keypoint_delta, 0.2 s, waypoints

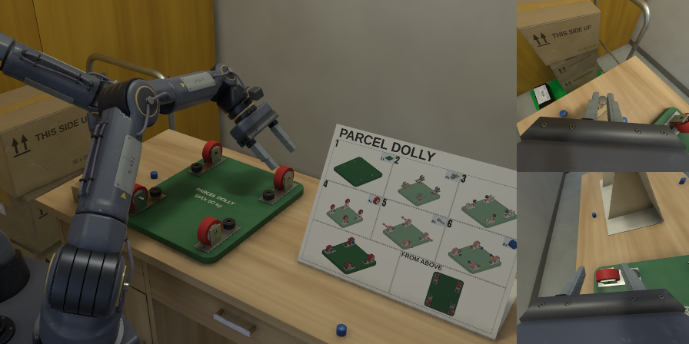R 43 685 1268, 65 68 -33, -59 17 -79, 66. L -357 670 1363, -14 69 71, 97 -5 24, 14. Base. Camera 1550, -1 50 87, 100 2 0

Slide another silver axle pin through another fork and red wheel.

R500500500 L507467530512528467541532472 B500500500
